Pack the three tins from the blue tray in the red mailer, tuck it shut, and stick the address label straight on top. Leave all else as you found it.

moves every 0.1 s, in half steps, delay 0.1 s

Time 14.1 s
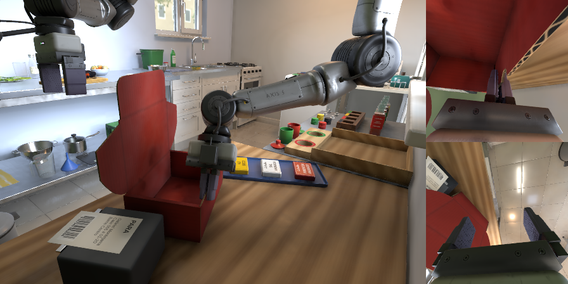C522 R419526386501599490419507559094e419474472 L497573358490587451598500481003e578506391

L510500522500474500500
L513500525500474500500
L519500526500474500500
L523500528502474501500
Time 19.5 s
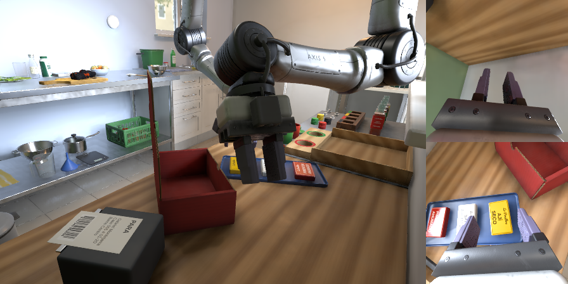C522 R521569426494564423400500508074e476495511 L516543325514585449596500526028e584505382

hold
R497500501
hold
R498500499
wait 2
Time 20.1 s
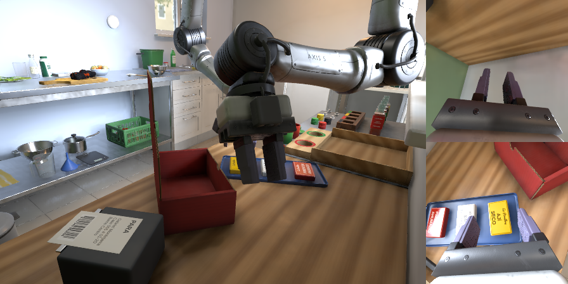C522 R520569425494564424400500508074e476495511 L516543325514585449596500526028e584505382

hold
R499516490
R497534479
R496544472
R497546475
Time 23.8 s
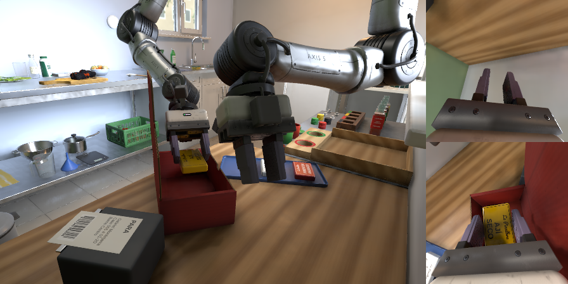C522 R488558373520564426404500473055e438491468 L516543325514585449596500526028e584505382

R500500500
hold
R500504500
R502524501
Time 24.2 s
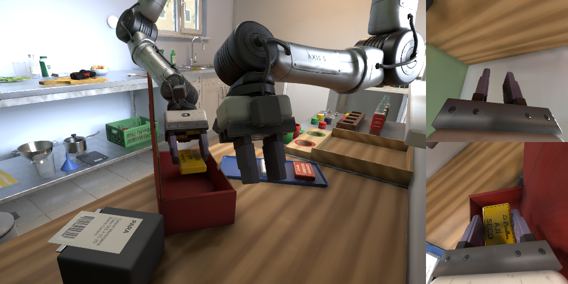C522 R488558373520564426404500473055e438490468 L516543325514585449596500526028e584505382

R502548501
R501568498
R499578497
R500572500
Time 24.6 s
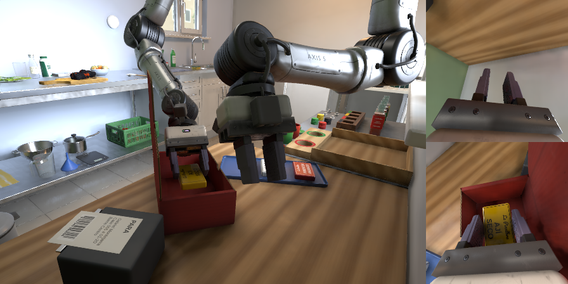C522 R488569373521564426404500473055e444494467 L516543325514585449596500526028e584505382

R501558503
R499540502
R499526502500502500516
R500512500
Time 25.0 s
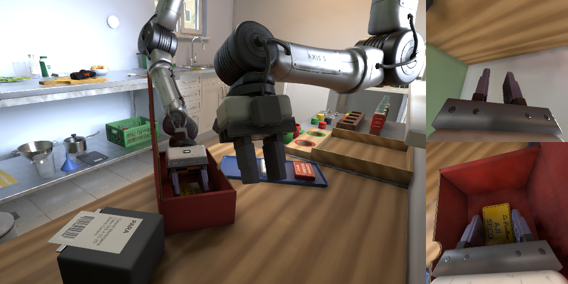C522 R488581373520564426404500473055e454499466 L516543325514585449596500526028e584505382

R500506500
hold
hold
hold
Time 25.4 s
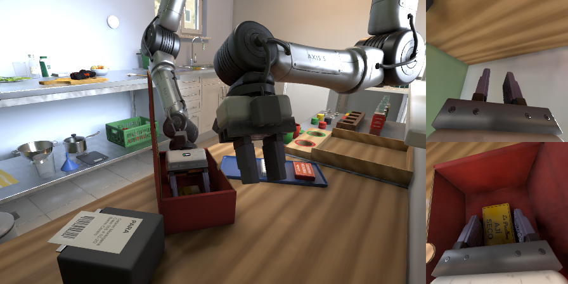C522 R488582373520564426403500474067e456500466 L516543325514585449596500526028e584505382

hold
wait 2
R500472500
R500440500
R496412500
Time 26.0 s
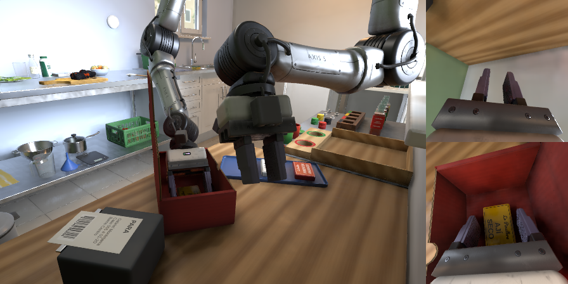C522 R488580373520564426403500474071e454499466 L517543325514585449596499526028e584505382

R502398504e428462510
R522412521
R546440543500502500503
R567472563498508499500
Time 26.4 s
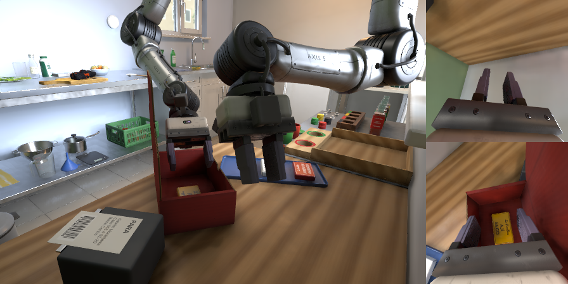C522 R489560375520564426403500474071e440492469 L516543325514585449596500526028e584505382

R580492576497516498500
R586502582497520501500
R587506580497520501500
R585512576496520500500
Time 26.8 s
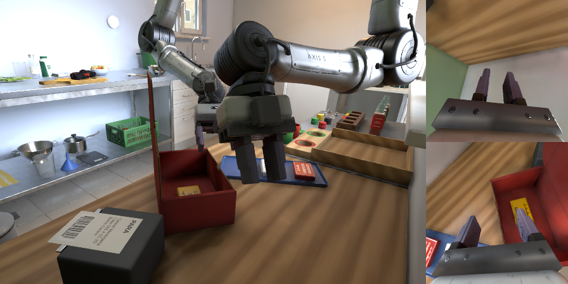C522 R505557390512564424401500484071e453497485 L516543325514585449596500526028e584505382

R585518576496522500500
R587524573498522499500
R589530569498522499500
R585534567497522501500
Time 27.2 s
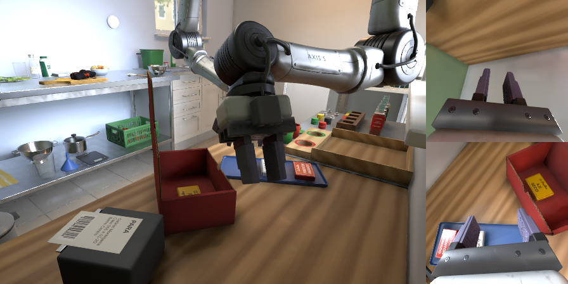C522 R524560407500562421400500500074e476499501 L516543325514585449596499526028e584505382

R584536566497518501500
R569528552497512501500
R547518534
R521510515500502500500
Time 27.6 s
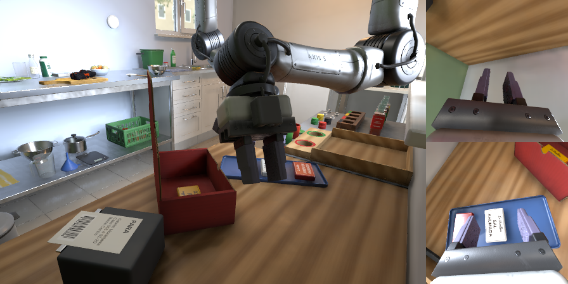C522 R541567420489560421401500513074e495498505 L516543325514585449596499526028e584505382

R506504506
hold
hold
R496518491
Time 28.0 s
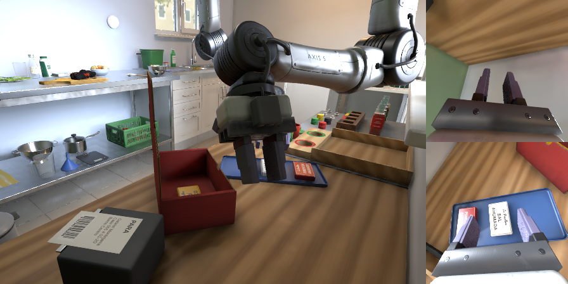C522 R544569422489560421401500514074e497498505 L516543325514585449596500526028e584505382

R495534481
R496544472
R498546473
R497538479
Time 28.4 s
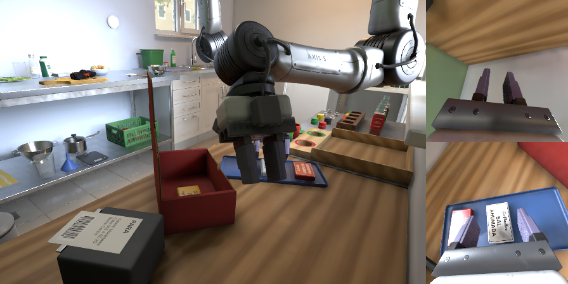C522 R543576418489560421401500514074e498500500 L516543325514585449596500526028e584505382

R495528485500500500475
R498516492
R501508498
R502502501
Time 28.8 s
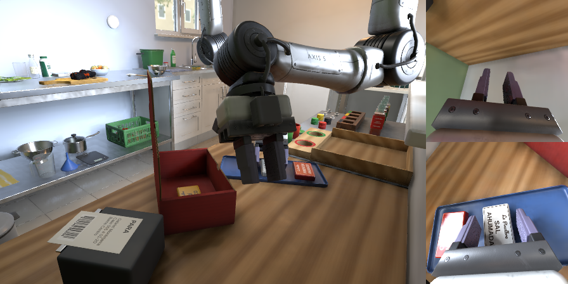C522 R543581415489560421401500514065e500502493 L516543325514585449596500526028e584505382

hold
hold
hold
hold
R500474500
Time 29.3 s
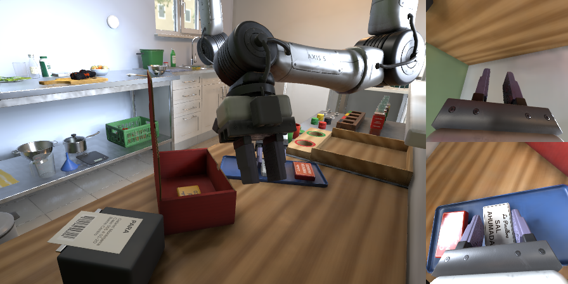C522 R543582415489560421401500514055e500502493 L516543325514585449596500526028e584505382

R495448497
R472432488500494500500
R447430472500488500500e438492535
R427438459500484500500e418496518
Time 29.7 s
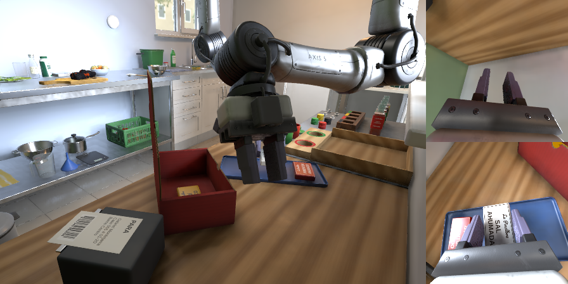C522 R539570414491561421401500511055e497500499 L517543325514585449596499526028e584505382

R417452451499482502500
R413464446497480501500
R413470443498482499500
R413478439500482500500
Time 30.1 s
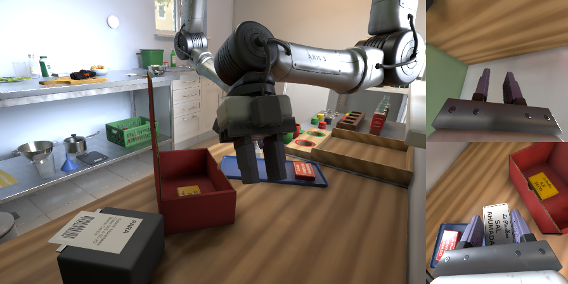C522 R521561403502560420400500498055e478500500 L516543325514585449596500526028e584505382

R418484435500482500500
R421490430500482500500
R422496428500482500500
R420500427500482500500
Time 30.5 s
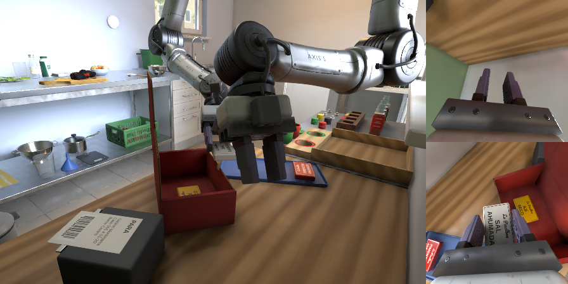C522 R504558389513560421401500484055e457498488 L516543325514585449596500526028e584505382

R424500429500484500500
R440500441500488500500
R460500461
R481500481
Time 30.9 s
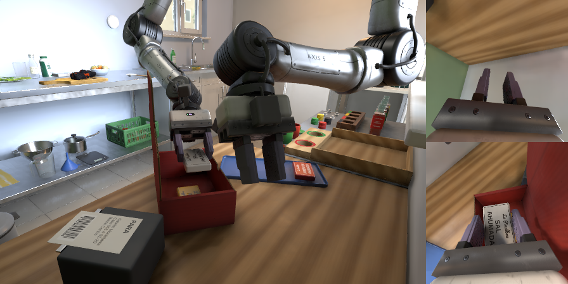C522 R489558375521560423403500474055e441493473 L516543325514585449596500526028e584505382

hold
hold
hold
R500520500
R500544500
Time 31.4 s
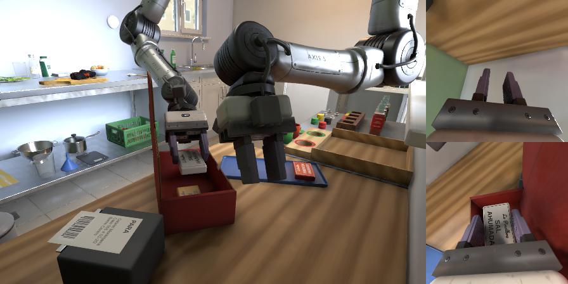C522 R488558373521560423403500474055e439492470 L516543325514585449596500526028e584505382

R502560501
R501564503
R499556502
R500546500
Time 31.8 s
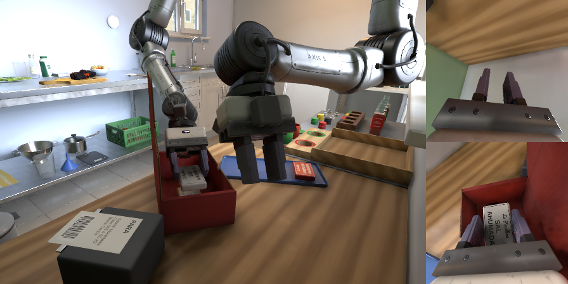C522 R488569373521560423403500474055e448496470 L516543325514585449596500526028e584505382

R500532500
R501522503502500501516
R500512500
hold
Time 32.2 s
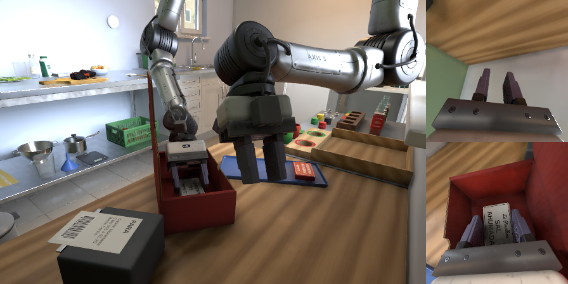C522 R488577373521560423403500474055e455499470 L516543325514585449596500526028e584505382

R500502500
hold
hold
hold
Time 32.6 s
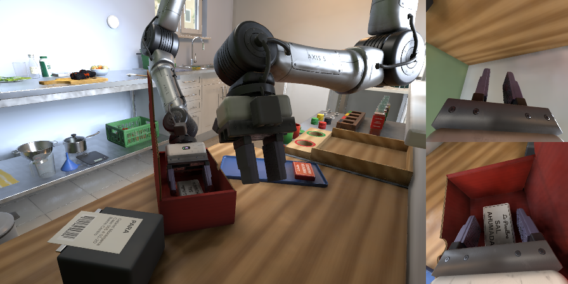C522 R488578373521560423403500474071e455500469 L516543325514585449596500526028e584505382

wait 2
R498472499
R498442499
R496412500e430466506
R507402504e434464508
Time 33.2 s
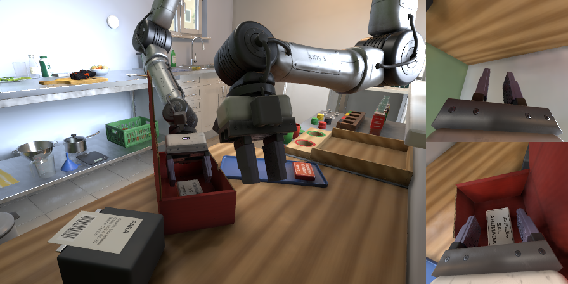C522 R488569373520560423403500474071e449497469 L516543325514585449596500526028e584505382

R541434521e478486517
R575478539500504500504e532516532
R599506552501510498500e573536545
R603514554503516499500e595538552
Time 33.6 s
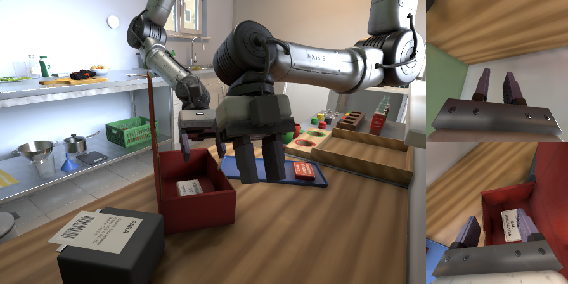C522 R498558379519561423403500476071e444494474 L516543325514585449596500526028e584505382

R600516555504520500500
R600516555504520500500
R600514555506520499500
R600514555506520499500
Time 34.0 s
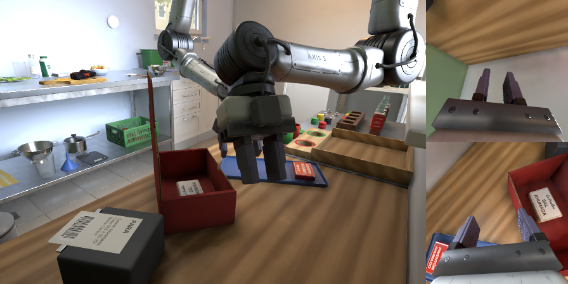C522 R520561391508563423400501490075e466501485 L516543325514585449596499526028e584505382

R600516555506520501500
R600516555506520501500
R600514555504520500500
R599514557504520500500
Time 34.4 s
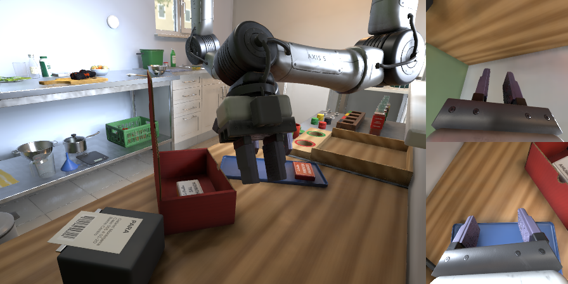C522 R542565403496567426400501506075e489503492 L516543325514585449596499526028e584505382

R599514557506520499500
R597514553506518499500
R577510543504512500500
R552508530502506501500
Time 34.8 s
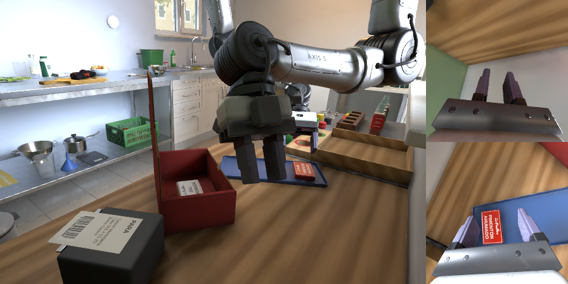C522 R563568415486569429402500519075e511500495 L516543325514585449596499526028e584505382

R524504515
R508502503
hold
hold
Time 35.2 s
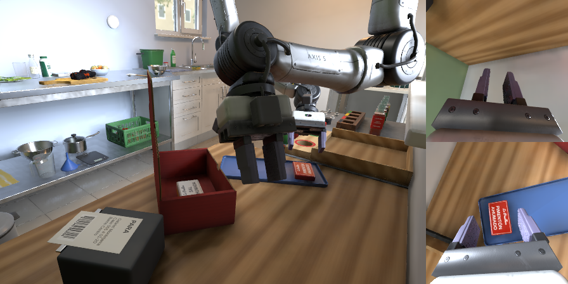C522 R568568418485569429402500521075e517498494 L516543325514585449596500526028e584505382

hold
hold
hold
R497502501
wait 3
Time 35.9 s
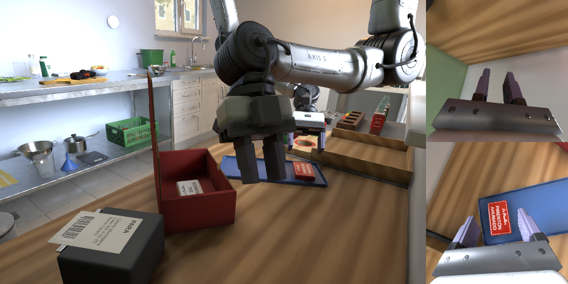C522 R567569418485569430402500521075e516498494 L516543325514585449596500526028e584505382

R498516492
R496536483
R496548476
R496548476
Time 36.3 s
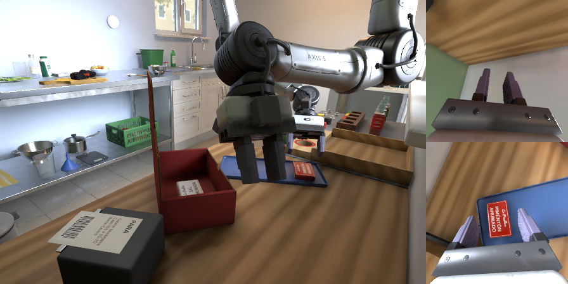C522 R567572416485569429402500521075e517499490 L516543325514585449596500526028e584505382

R495540481
R497530486501500498475
R499518494
hold
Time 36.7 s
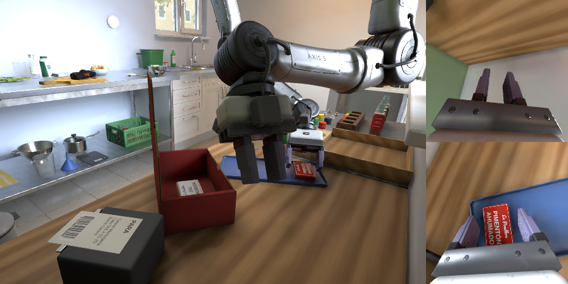C522 R566581412485569429402500521075e519500481 L516543325514585449596500526028e584505382

R500502500
hold
hold
hold
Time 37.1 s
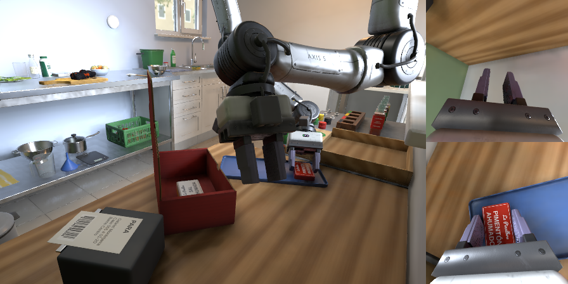C522 R566582411485570430402500521055e519500480 L516543325514585449596500526028e584505382

R500500500500500500494
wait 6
R500472500
R494444499
R464430497500494500500
R434428489499488502500e426506562
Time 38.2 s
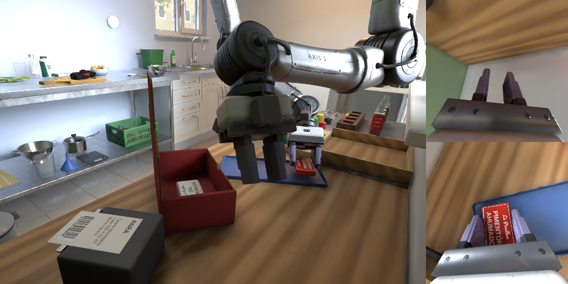C522 R566576411485570430402501521055e517500485 L516543325514585449596500526028e584505382

R407438482499484502500e406508550
R398452479499482502500e397506533
R393464471497482501500
R393472464498482499500
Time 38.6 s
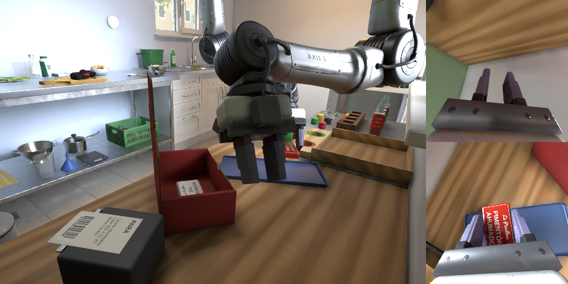C522 R548563408493570429400500510055e499501497 L516543325514585449596500526028e584505382

R394480455500482500500
R399486447500482500500
R403492440500482500500
R405498436500482500500
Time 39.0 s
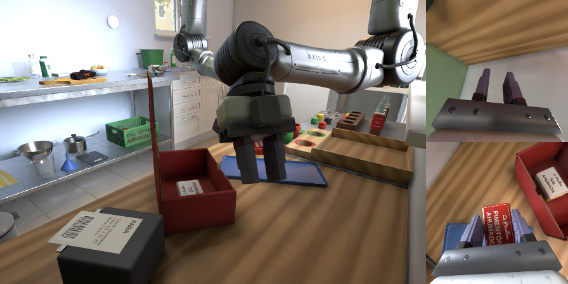C522 R525558399503570428400500496055e475501493 L516543325514585449596500526028e584505382

R405500434500482500500
R405500434500482500500
R407500433500482500500
R410500437500482500500
